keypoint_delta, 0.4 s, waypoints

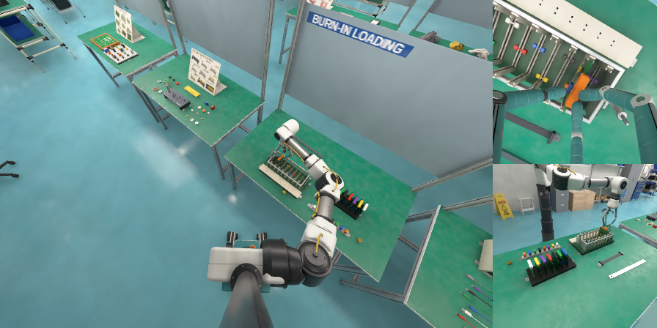R 249 1031 622, 1 100 -3, -72 3 69, 15, tips 0 -21 198, 10 7 197, -6 7 198. Base. Camera 1198, 0 88 47, 100 0 0

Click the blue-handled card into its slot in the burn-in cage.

R632481418510500494491500510t500500502i508504502m488503501 B500500500
